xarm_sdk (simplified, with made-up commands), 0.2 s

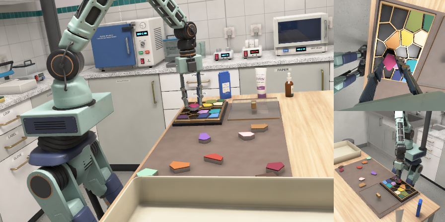R 390 288 83, 1 0 -100, 89 46 1, 42. Base. Camera 683 -1064 447, -28 92 -27, 96 25 -12
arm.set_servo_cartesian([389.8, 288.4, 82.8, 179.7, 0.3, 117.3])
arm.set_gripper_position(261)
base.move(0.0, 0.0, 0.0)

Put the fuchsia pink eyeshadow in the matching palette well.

arm.set_servo_cartesian([387.2, 298.3, 79.3, 179.6, 0.0, 120.4])
arm.set_gripper_position(244)
